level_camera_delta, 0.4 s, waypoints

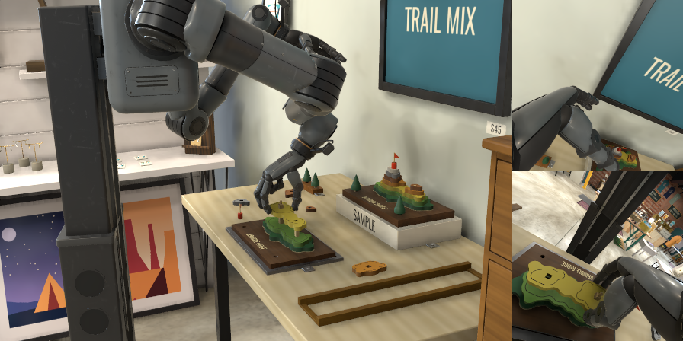R 45 483 1394, 0 100 -2, -99 0 -15, 50, tips 17 13 124, 26 78 125, 6 81 124, -14 43 56. L 188 162 1671, 51 54 -67, -71 -17 -68, 96, tips 17 13 122, 29 -106 123, 6 -107 125, -18 -107 121. Base. Camera 566, -1 27 96, 100 3 0

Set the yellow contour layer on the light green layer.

R500510500500500500485t503529494i499485497m500487497r500500500 L500500500 B500500500
